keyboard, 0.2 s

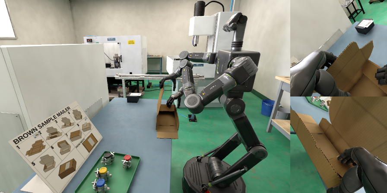R 240 541 1199, -19 98 -11, -88 -22 -42, 77, tips 15 0 124, 21 93 126, 4 91 125, -12 95 122, -28 95 107. L 168 341 1112, -12 99 5, 91 13 -40, 83, tips 15 2 124, 21 -96 125, 4 -96 125, -13 -97 122, -28 -97 106. Base. Camera 1409, -1 34 94, 100 2 0

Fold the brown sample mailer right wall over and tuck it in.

R> x1 middle -1 1 0 ring 0 -1 0 L> x1
